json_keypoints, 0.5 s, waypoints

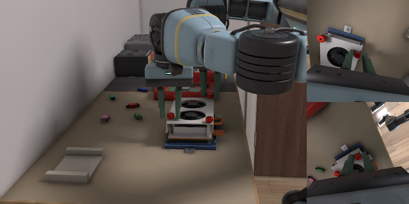R 420 -13 81, 0 0 -100, -90 44 0, 26. L 535 146 80, 1 0 -100, 100 -6 1, 26. Base. Camera 537 1070 409, 4 -95 -31, -100 -3 -4
{"right": {"points": [419.9, -12.8, 200.9, 440.9, -23.1, 80.9, 399.5, -2.9, 80.8]}, "left": {"points": [534.4, 145.8, 200.2, 558.1, 144.3, 80.4, 512.0, 147.0, 80.1]}, "base": [0.0, 0.0, 0.000]}

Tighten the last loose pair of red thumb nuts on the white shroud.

{"right": {"points": [419.5, -12.7, 200.1, 438.5, 0.9, 80.2, 401.8, -27.1, 80.1]}, "left": {"points": [534.7, 145.0, 200.1, 546.4, 165.6, 80.2, 523.6, 125.4, 80.0]}}
